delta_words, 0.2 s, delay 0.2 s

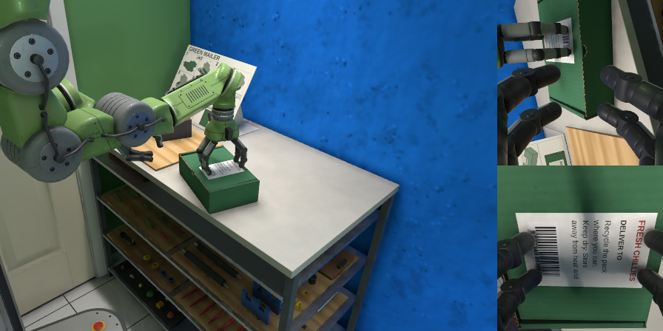R -48 553 975, -1 100 -1, 88 2 47, 87, tips 18 -44 147, 18 59 144, -18 59 144, -18 -43 147. L -232 489 937, 80 58 16, -55 81 -19, 32, tips 19 24 146, 18 -24 146, -18 -24 146, -18 24 147. Base. Camera 1459, 3 49 87, 100 -6 0

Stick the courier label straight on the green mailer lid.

R right 3 up 11 tipaway 0 close 18t500500500i500481503m500482503r500500500 L right 1 open 1t500500500i500500500m500500500r500499499 B500500500
